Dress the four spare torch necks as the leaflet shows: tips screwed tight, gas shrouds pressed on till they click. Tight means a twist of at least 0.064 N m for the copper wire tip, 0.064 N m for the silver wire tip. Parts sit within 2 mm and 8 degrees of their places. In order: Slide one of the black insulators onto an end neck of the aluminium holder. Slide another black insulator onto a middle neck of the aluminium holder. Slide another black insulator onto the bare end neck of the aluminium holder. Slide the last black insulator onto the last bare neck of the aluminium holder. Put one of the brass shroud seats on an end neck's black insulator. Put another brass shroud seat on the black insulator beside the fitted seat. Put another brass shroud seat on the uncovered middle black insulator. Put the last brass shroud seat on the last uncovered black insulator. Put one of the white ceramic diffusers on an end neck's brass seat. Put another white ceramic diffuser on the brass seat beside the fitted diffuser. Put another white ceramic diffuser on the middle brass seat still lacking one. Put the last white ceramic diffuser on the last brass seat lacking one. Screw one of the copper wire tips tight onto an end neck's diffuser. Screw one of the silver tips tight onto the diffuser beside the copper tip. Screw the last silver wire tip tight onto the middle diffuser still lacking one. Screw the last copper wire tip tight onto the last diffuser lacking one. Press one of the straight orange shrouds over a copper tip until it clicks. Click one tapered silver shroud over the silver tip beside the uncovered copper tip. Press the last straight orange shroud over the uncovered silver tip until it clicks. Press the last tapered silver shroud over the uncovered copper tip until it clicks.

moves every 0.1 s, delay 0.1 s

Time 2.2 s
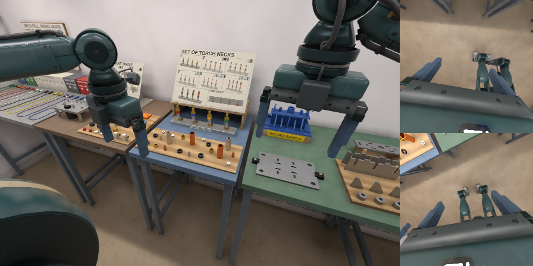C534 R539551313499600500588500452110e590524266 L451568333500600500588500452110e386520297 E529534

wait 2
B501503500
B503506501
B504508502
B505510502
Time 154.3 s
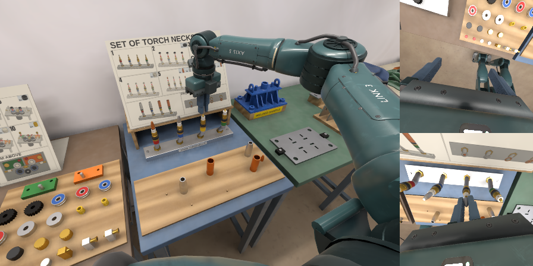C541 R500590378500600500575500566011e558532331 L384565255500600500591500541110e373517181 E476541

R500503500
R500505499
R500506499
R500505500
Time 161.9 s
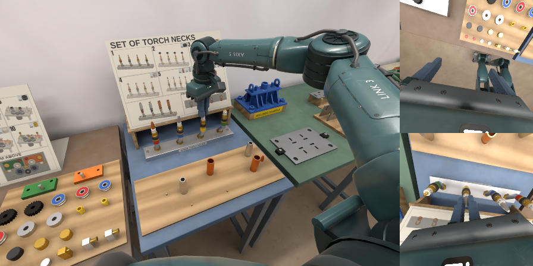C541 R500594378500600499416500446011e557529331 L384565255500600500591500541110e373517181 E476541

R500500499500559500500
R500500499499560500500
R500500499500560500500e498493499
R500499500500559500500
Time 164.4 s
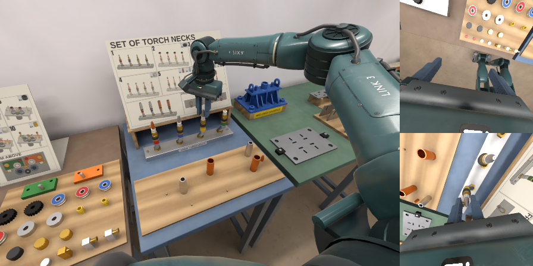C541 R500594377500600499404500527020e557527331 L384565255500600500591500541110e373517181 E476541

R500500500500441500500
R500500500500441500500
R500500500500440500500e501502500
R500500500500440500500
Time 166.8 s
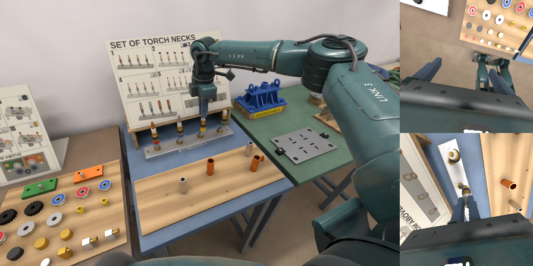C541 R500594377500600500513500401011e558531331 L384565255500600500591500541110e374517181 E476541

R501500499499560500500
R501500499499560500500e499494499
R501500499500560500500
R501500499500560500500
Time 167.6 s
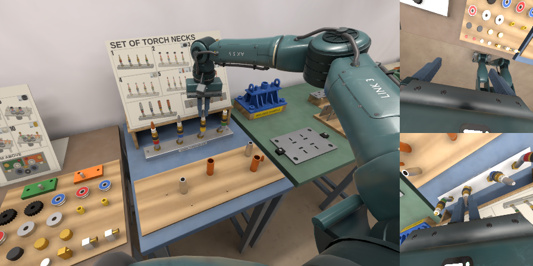C541 R500594378500600500400500509011e557528330 L384565255500600500591500541110e374517181 E476541

R500500499499560500500e497493499
R500500499500560500500
R500500499500559500500
R500500499500559500500
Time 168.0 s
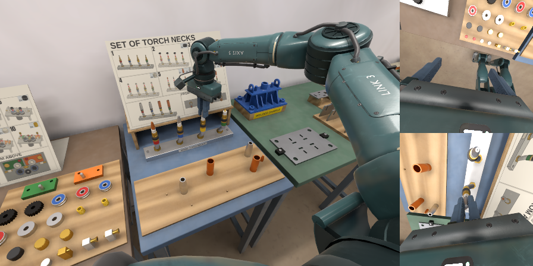C541 R500594378500600500445500584011e556525330 L384565255500600500591500541110e373517181 E476541

R500500499500559500500
R500499500500559500500
R500499500500555500500
R500499500500534501500
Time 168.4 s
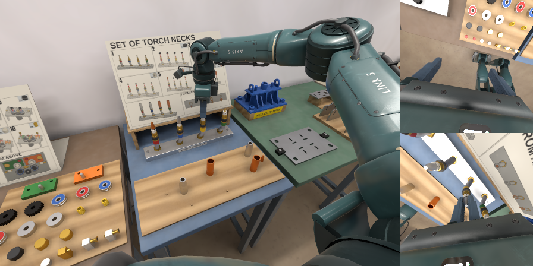C541 R500594377501600499529501596011e556524330 L384565255500600500591500541110e373517181 E476541

R500499500500512500500
R500499500500502500500
hold
hold
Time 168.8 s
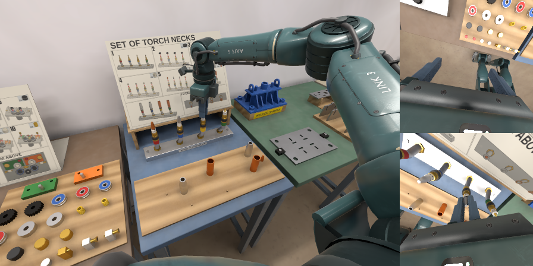C541 R500594377500600499539501592011e556524330 L384565255500600500591500541110e373517181 E476541

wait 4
R500498500500477500514e500498499
R500498500500454500509
R500498500500446500500
R500501500500445500500
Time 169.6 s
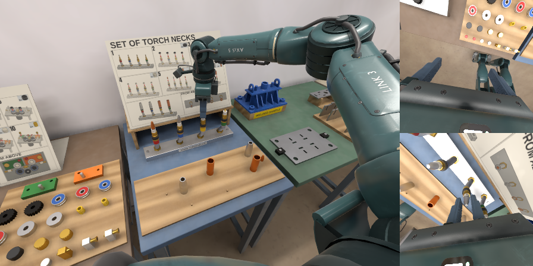C541 R500593377500600499486501599025e556524330 L384565255500600500591500541110e373517181 E476541

R500501500500444500500
R500501499500445500500
R500500499500445500500
R500500500500445500500
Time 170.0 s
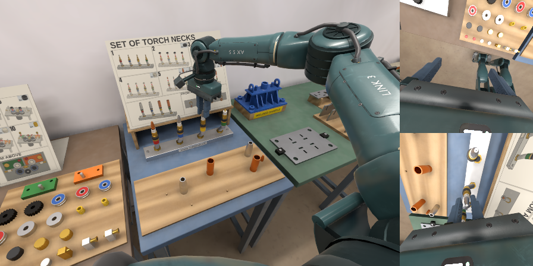C541 R500594377500600499417500556020e557527331 L384565255500600500591500541110e373517181 E476541

R500500500500445500500e500501500
R500500500500445500500
R499500500500444500500
R500501500500444500500
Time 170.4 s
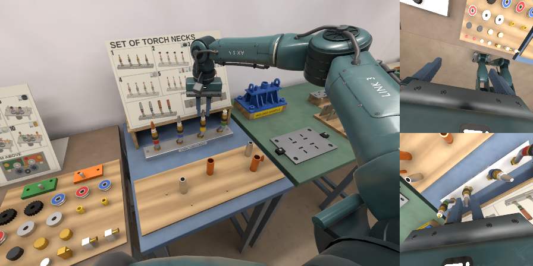C541 R500593377500600499403500476020e557528331 L384565255500600500591500541110e373517181 E476541

R500501500500445500500
R500500499500445500500
R500499500500445500500
R501500500500445500500e501500500
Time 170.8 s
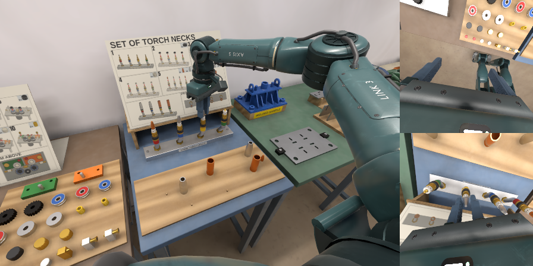C541 R500593377501600499453499412020e558530331 L384565255500600500591500541110e373517181 E476541

R500501500500445501500
R500500500500445501500
R500500500500445500500
R500500500500448500500
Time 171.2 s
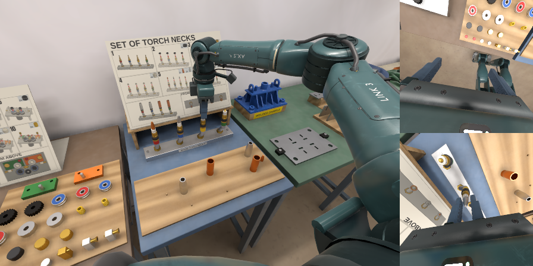C541 R500594377500600499533499406020e558531331 L384565255500600500591500541110e373517181 E476541

R500500500500468500500
R500500500500489500500
R500500500
R500500500500500500480
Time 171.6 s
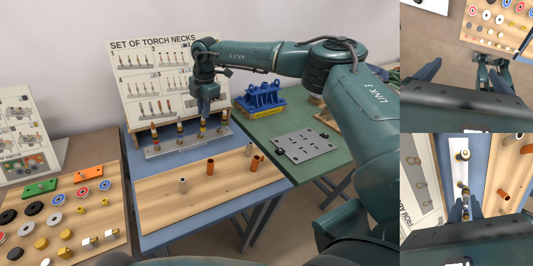C541 R500594377500600499559499419020e558532331 L384565255500600500591500541110e373517181 E476541

hold
hold
hold
R501500499500504500500
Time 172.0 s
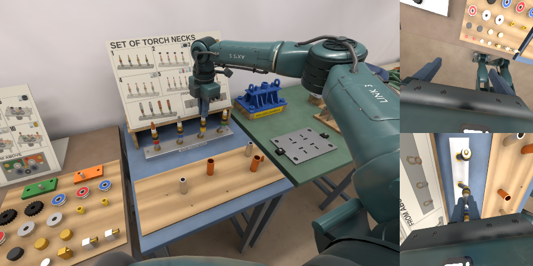C541 R500594377500600499559500419011e558532331 L384565255500600500591500541110e373517181 E476541

R501500499500523499500
R501500499499544499500e498494499
R500500499500553500500
R500500499500555500500
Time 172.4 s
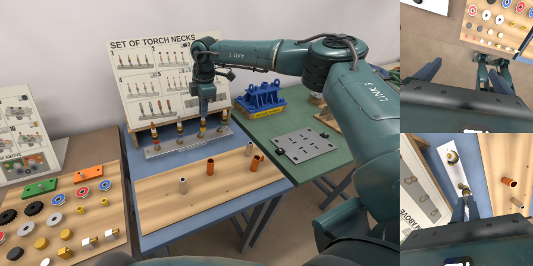C541 R500594377500600500509500400011e558530331 L384565255500600500591500541110e373517181 E476541

R501500499499556500500
R501500499500556500500
R500500499500556500500
R500500499499556500500
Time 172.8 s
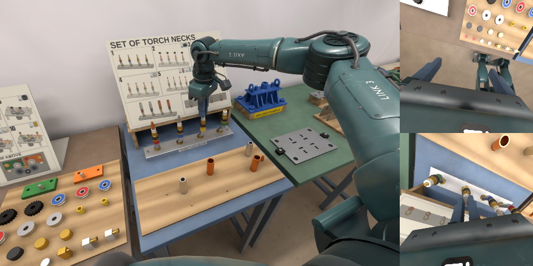C541 R500594377500600500433500426011e558529331 L384565255500600500591500541110e373517181 E476541

R500500499499556500500
R500500499500555500500e499494499
R500500499500555500500
R500500499500554500500
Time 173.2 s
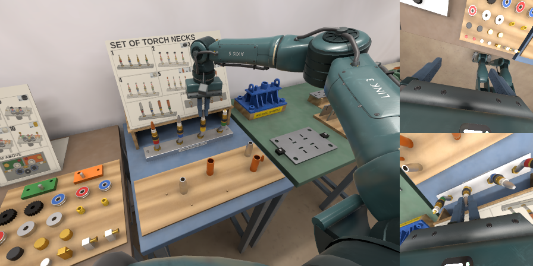C541 R500594377500600500400500500011e557527331 L384565255500600500591500541110e373517181 E476541

R500500499500547500500
R500500499500540500500
R500500499500538500500
R500500499500537501500
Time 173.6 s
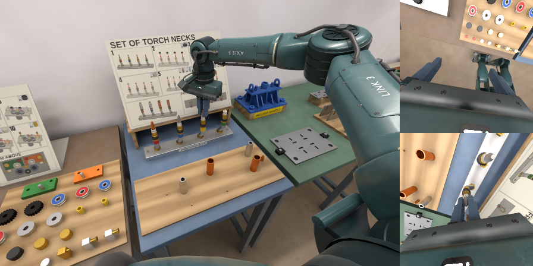C541 R500594377500600500421501561011e557526330 L384565255500600500591500541110e373517181 E476541

R500499499500537501500e500494499
R500499499500537500500
R500499499500537500500
R500499500500535500500
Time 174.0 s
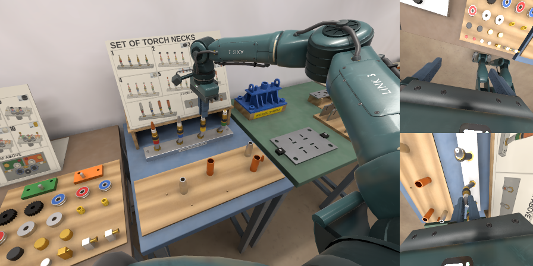C541 R500594377500600500465500594011e556525330 L384565255500600500591500541110e373517181 E476541

R500500500500500500500
hold
hold
hold
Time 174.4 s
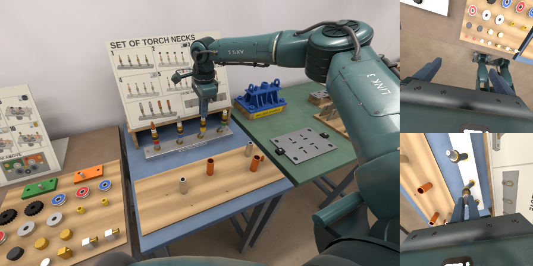C541 R500594377500600500466500594011e556525330 L384565255500600500591500541110e373517181 E476541

hold
R500500500500502500500
R501500500500511500500
R501500499500522500500
R501500499500527500500
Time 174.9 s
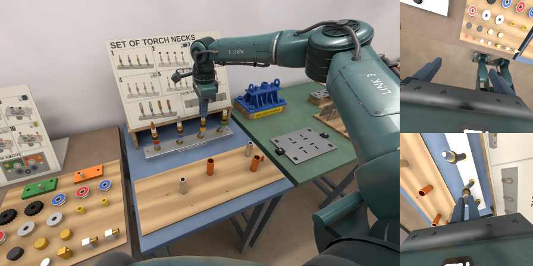C541 R500594377500600500481500598011e557525330 L384565255500600500591500541110e373517181 E476541

R501500499500528500500
R500500499500529500500
R500500499499527500500
R500500500499516500500
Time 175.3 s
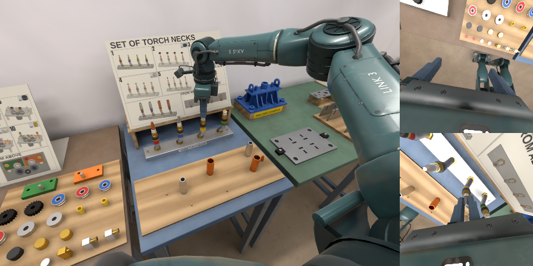C541 R500594377500600500522500597011e556524330 L384565255500600500591500541110e373517181 E476541

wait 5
R500501500
hold
hold
R500501500500500500515
R500501500500500500511
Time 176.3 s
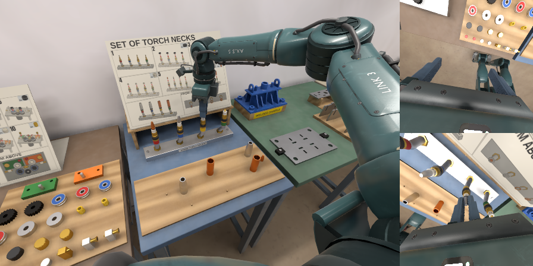C541 R500594377500600499527501596011e556524330 L384565255500600500591500541110e373517181 E476541

hold
hold
R506500497
R516500493
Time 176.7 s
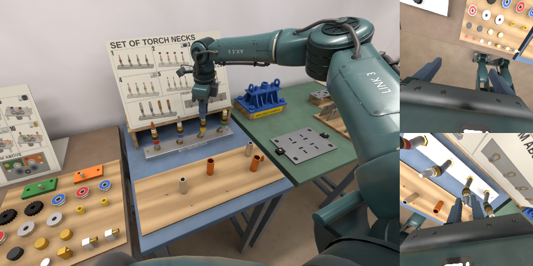C541 R500594377500600499527501596022e557524330 L384565255500600500591500541110e373517181 E476541

R527502489500490500500
R536506485500473500500
R540510483500458500500e541501488
R537511484500449500500
